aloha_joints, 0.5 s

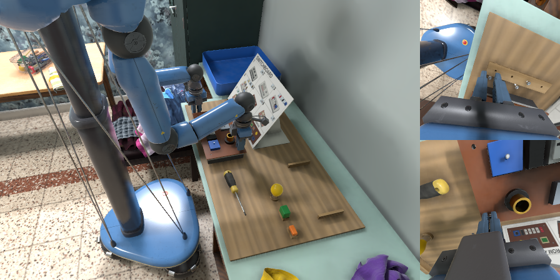R joints -15 1 103 0 -104 -164, 429 -126 872, 0 0 -100, 3 100 0, 7. L joints -8 -20 115 0 -95 -73, 309 185 832, 0 0 -100, 99 17 0, 17. Torso joints 753. Base. Camera 111 -872 1681, 18 70 -69, 97 -24 0
[-0.134, -0.347, 2.009, -0.002, -1.666, -1.270, 0.18, -0.253, 0.014, 1.800, -0.003, -1.811, -2.863, 0.07, 0.753, 0.000, 0.000, 0.000]

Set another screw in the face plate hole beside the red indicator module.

[-0.133, -0.344, 2.006, -0.002, -1.666, -1.271, 0.07, -0.253, 0.013, 1.781, -0.003, -1.791, -2.863, 0.05, 0.753, 0.000, 0.000, 0.000]
